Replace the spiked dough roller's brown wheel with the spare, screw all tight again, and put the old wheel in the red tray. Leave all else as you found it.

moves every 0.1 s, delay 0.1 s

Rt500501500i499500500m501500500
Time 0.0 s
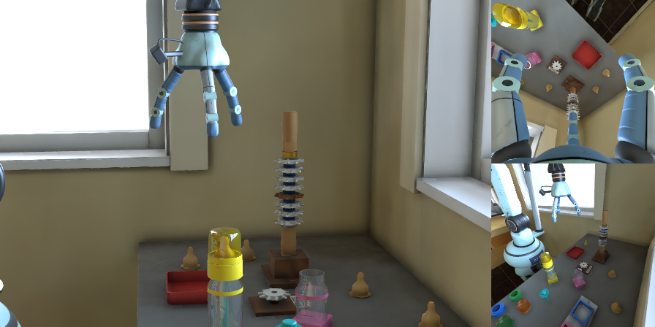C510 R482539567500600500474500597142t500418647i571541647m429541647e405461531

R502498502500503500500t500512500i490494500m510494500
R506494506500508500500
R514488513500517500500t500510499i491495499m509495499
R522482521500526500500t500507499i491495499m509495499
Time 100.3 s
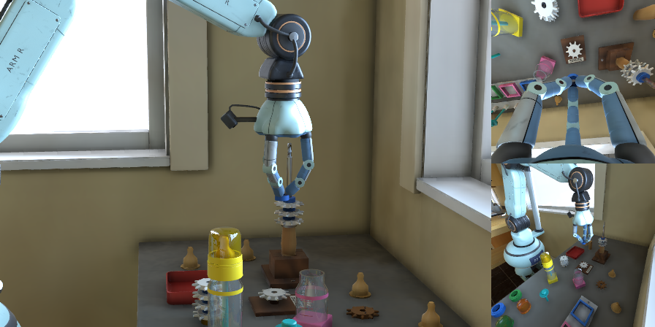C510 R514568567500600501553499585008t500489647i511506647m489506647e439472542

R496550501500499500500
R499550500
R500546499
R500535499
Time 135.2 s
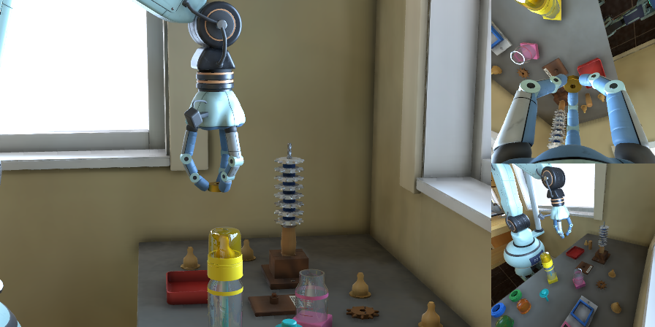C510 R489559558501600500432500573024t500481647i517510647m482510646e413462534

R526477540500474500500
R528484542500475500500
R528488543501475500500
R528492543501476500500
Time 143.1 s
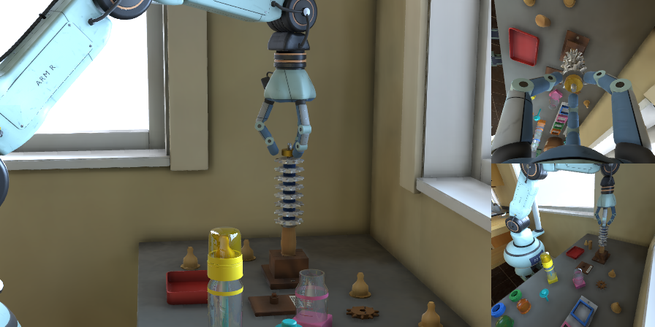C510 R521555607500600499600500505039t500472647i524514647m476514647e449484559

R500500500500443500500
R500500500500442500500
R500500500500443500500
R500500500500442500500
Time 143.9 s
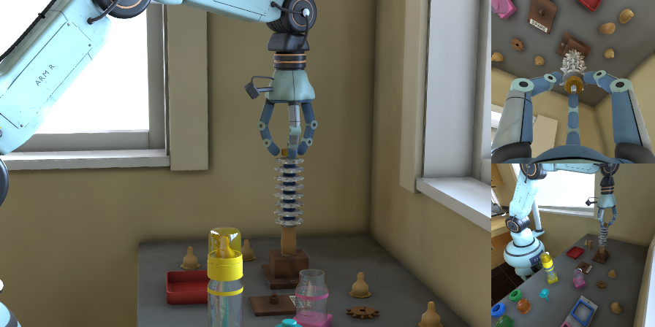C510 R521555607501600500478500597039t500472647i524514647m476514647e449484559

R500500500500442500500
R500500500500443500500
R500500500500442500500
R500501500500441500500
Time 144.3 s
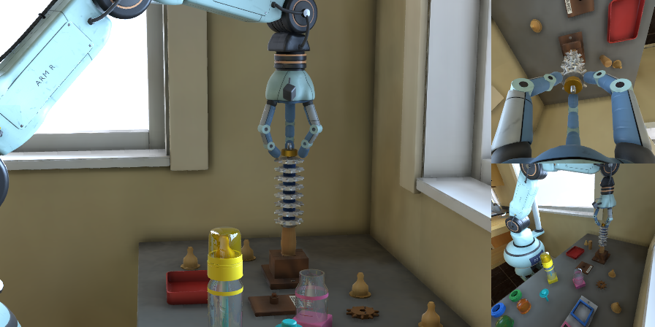C510 R521556607500600500412500547039t500472647i524514647m476514647e449484559

R500501500500446500500
R500500500500466500500
hold
hold
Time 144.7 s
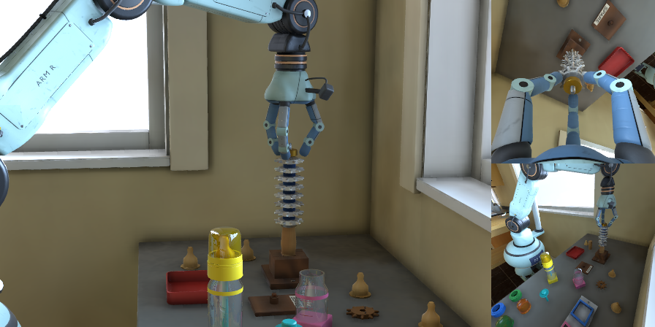C510 R521556607499600500403499476039t500472647i524514647m476514647e449484559

R500500500500500500500
hold
Rt500505500i495497500m505497500
hold
Rt500505500i495497500
Rt500505500i495497500m505497500
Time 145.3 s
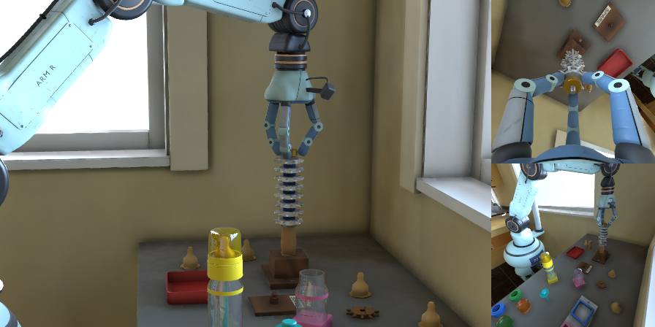C510 R521556607499600500403500475032t500476647i521512647m480512647e449484559

R500500500500501500500t500505500i495497500m505497500
Rt500500499i495497500m501499500
R500501500500504500500t500504498i495497497m505497497
R500501500500524500500t500508496i490495494m511494494
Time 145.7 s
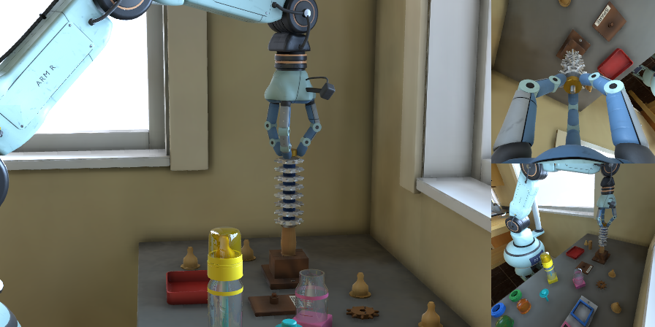C510 R521556607499600500403500476026t500479647i517510648m482511648e449484559

R500501500500545500500t500509497
R500500500500555500500m510493495
R500500500500557500500t500508497i488496495m510492495
R500500500500557500500t500509497i487495494m512491494
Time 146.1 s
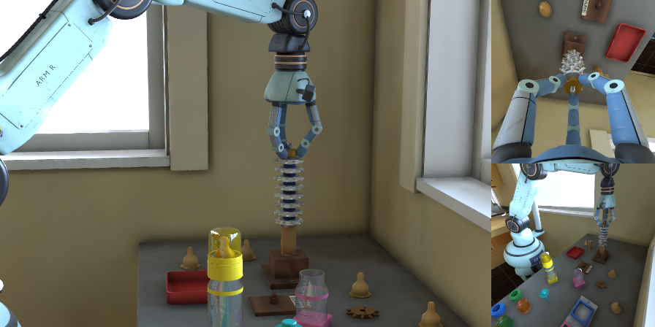C510 R521556607500600501405500531024t500480646i517509646m483511646e449484559

R500500500500558500500t500510496i485494493m513490493
R500500500500559500500
R500500500500558500500
R500500500500557500500
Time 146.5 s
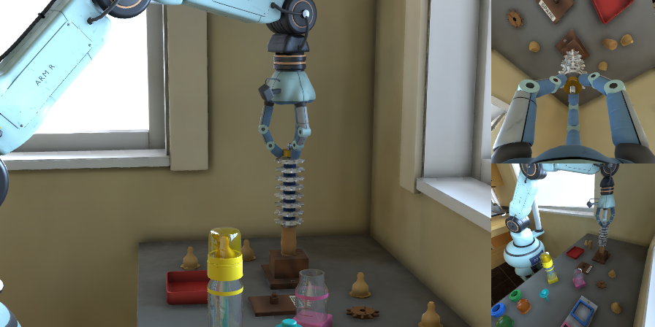C510 R520556607501600501463500593023t500480646i517509646m483511646e449484559

R500500500500557501500
R500500500500558501500
R501500500500559500500
R500500500500558500500
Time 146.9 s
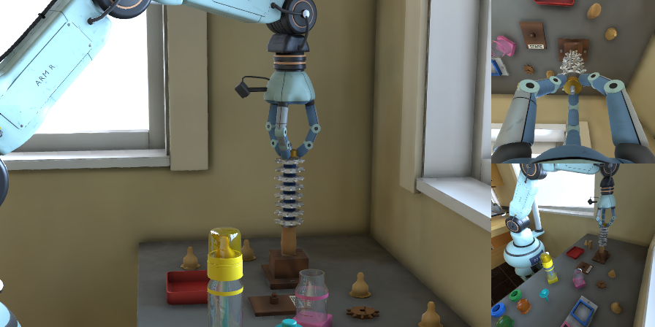C510 R520556607500600500546500589023t500480646i517509646m483511646e449484559

R500500500500558500500
R500500500500557500500i485495493
R500500500500557500500
R500500500500558500500
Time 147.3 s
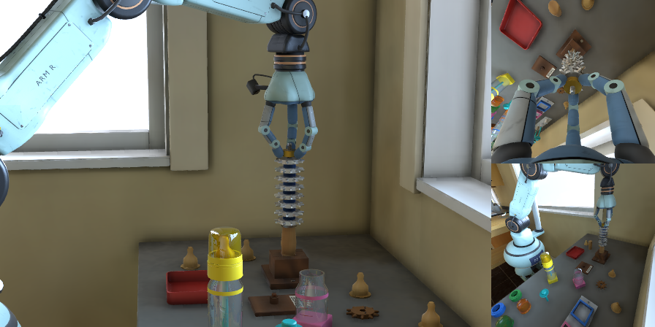C510 R521556607500600500598500522023t500480646i517509646m483511646e449484559

R500500500500559500500
R500500500500558500500
R500500500500558500500
R500500500500558500500
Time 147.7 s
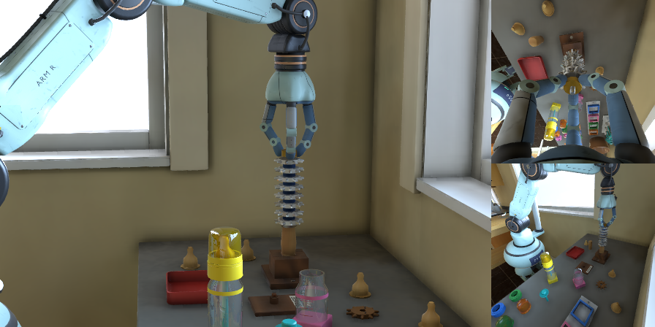C510 R521556607500600499580500440023t500480646i516509646m483511647e449484560

R500500499500558500500
R500500499500559500500
R500500500500559500500i485496493m513489492
R499500500500558500500
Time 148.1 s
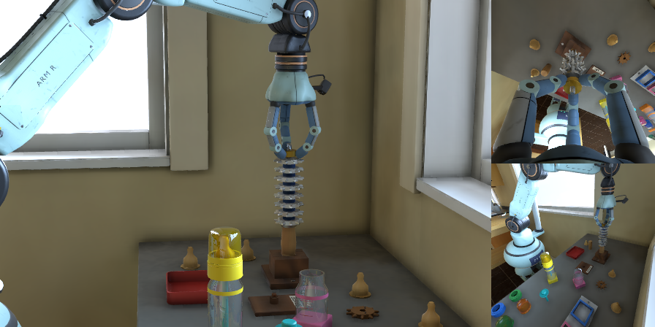C510 R521556607499600500505500400023t500480646i516509646m483510647e449484559

R499500500500554500500
R500500500500534500500
R500500500500513500500
hold
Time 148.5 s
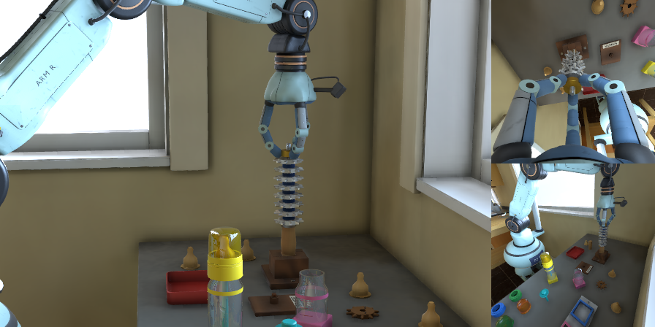C510 R521556607500600501438500421023t500480646i516510646m482510647e449484559

hold
Rt500508497i490496496m511493495
R500500500500495500500t500503499i497499499m504498499
R500500500500475500500t500499500i501501500m499500500
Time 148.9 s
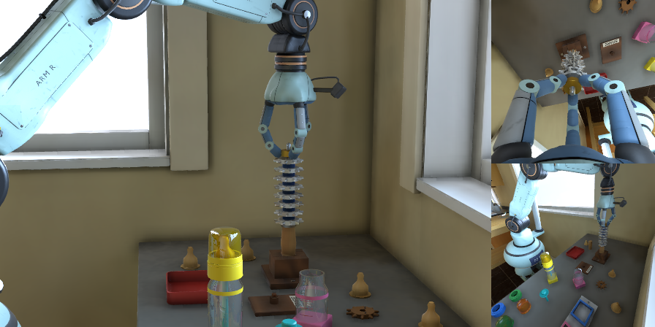C510 R521556607500600501437500422023t500480646i516510646m482510647e449484559

R500500500500455500500t500497500i503501500m498501500
R500500500500445500500t500495500i505502500m497502500
R500500500500443500500t500493500i507503500m495504499
R500500500500441500500t500495500m497503500
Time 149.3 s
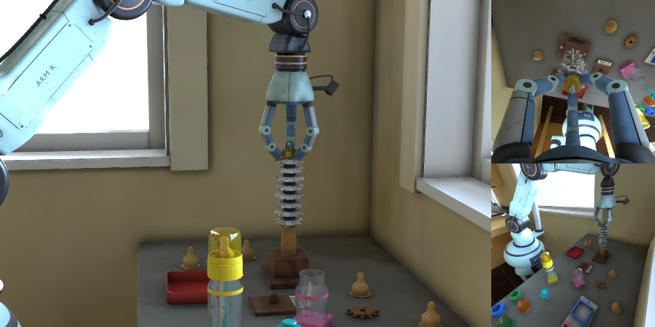C510 R521556607499600500499500400032t500476647i519512646m479511647e449484559

R500501500500442500500t500498500i503501500m498502500
R500501500500442500500
R500500500500442500500
R500500500501442500500
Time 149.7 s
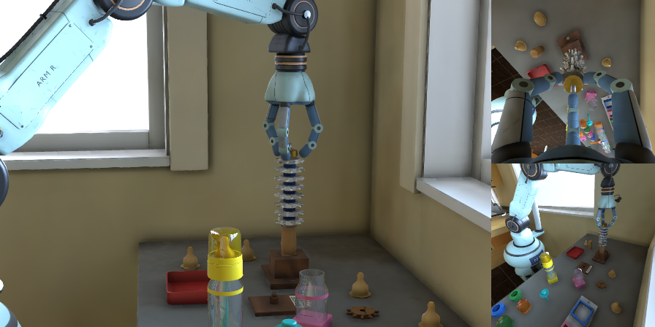C510 R521556607500600499576500435039t500472647i524514647m476514647e449484560

R500500500501443500500
R500500500500442500500
R500499500500441500500
R500500500500443500500
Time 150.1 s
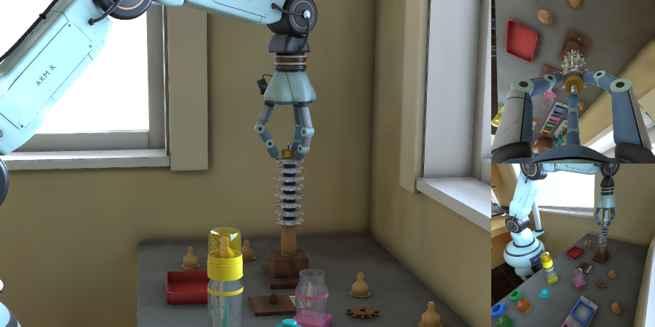C510 R521556607500600500599500516039t500472647i524514647m476514647e449484559

R500500500500443500500
R500500500500443500500
R500500500500442500500
R500500500500441500500
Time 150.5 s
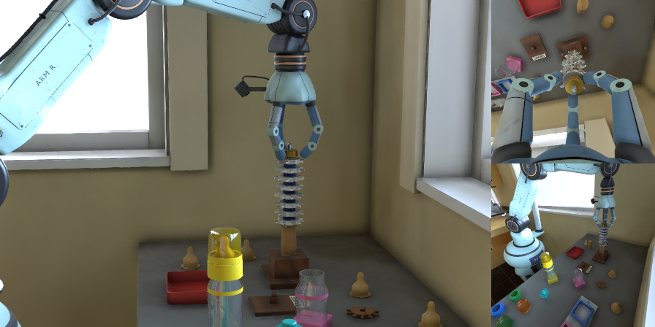C510 R521556607500600500552500585039t500472647i524514647m476514647e449484559

R500500500500442500500
R500500500500442500500
R500500500500442500500
R500500500500442500500
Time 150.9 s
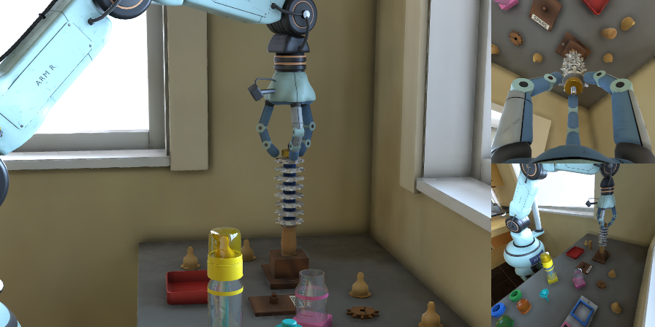C510 R521556607500600500468500595039t500472647i524514647m476514647e449484559

R500500500500443500500
R500500500501442500500
R500500500501442500500
R500500500500442500500
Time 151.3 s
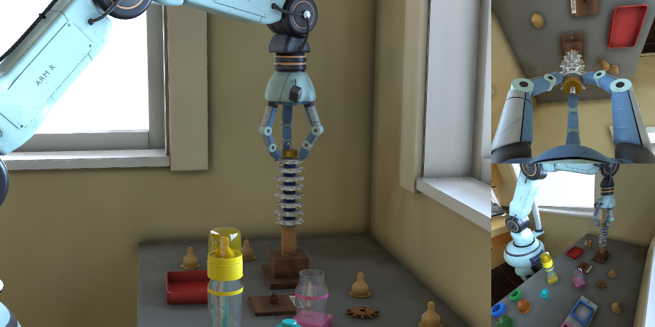C510 R520556607500600501407499536039t500472647i524514647m476514647e449484559

R500500500500447499500
R500500500500466499500
R500499500500487500500
hold
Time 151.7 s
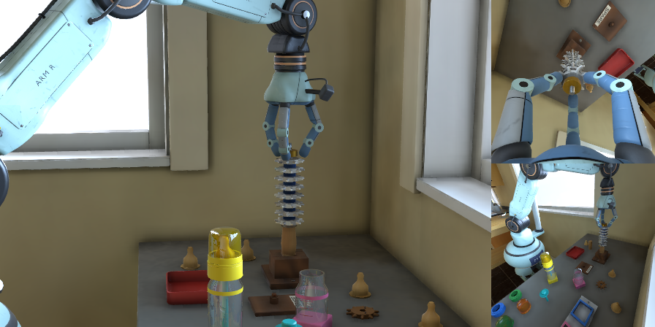C510 R520556607500600500403500475039t500472647i524514647m476514647e449484559

hold
R500501500500501500500t500505500i496498500m505497500
hold
R500500500t500505500i496498500m505497500
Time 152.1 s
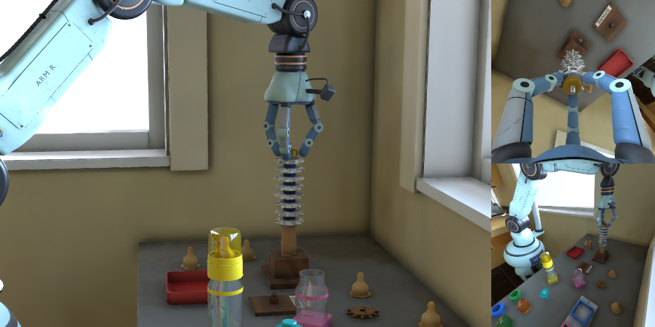C510 R521556607500600500403500475034t500475647i522513647m478513647e449484559

R500500500500501500500t500505500i496497500m505497500
Rt500505500i496497500m505497500
R500500500500504500500t500500499i496497500m501500500
R500500500500524500500t500503499i497499499m504498498
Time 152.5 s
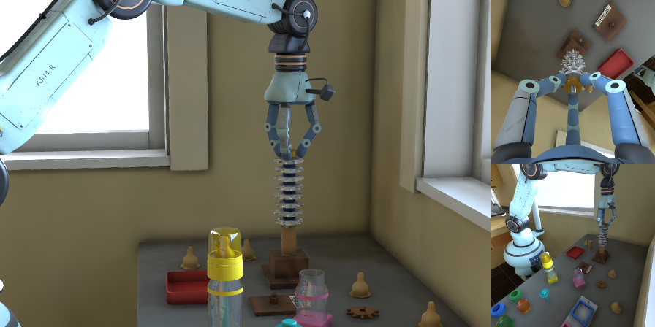C510 R521556607500600500403500476026t500479647i518510647m482511648e449484559

R500500500500545500500t500507497i492496496m509494495
R500500500500555500500t500511496i488495494m513491493
R500500500500557500500t500511495i486494493m515489492
R500500500500557500500i486495493
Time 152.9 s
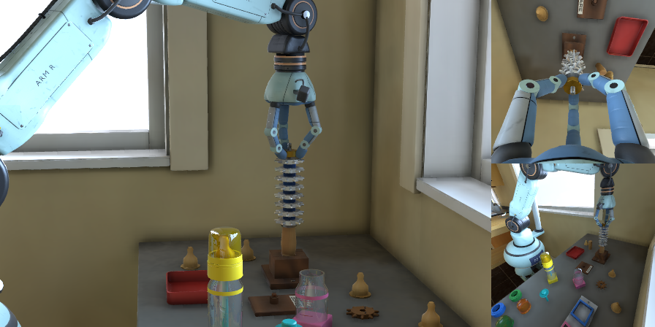C510 R521556607500600501409500541023t500481646i517509646m483511647e449484559

R500500500500558500500m514489492
R501499500500559500500
R501499500500557501500i486496494
R500500500500557501500
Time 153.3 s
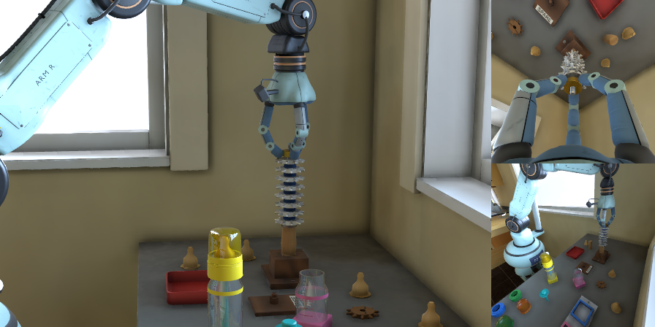C510 R521556607501600500473500596023t500481646i517508646m483511647e449484559

R500500500500558500500
R500499500500559500500
R500500500500558500500
R500500500500557500500
